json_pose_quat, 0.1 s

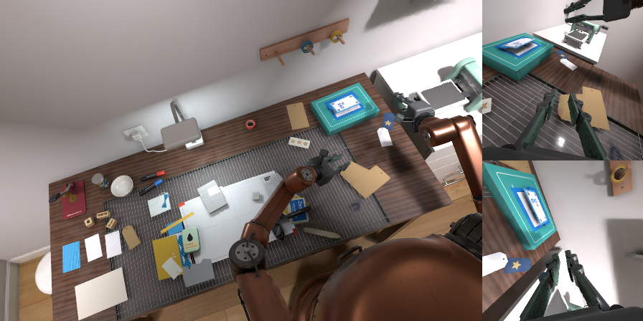R 448 -691 978, 74 -48 -47, 39 -26 88, 16. L 448 -388 881, -10 -82 -57, -99 13 0, 30. Camera 214 154 2048, 41 -21 -89, -68 -72 -14
{"right": {"position": [0.448, -0.691, 0.978], "rotation": [0.452, 0.753, 0.410, 0.247], "gripper": 0.016}, "left": {"position": [0.448, -0.388, 0.881], "rotation": [0.348, 0.586, -0.664, 0.306], "gripper": 0.030}}

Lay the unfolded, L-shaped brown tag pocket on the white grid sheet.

{"right": {"position": [0.448, -0.691, 0.979]}, "left": {"position": [0.447, -0.397, 0.867], "rotation": [0.348, 0.587, -0.664, 0.305]}}
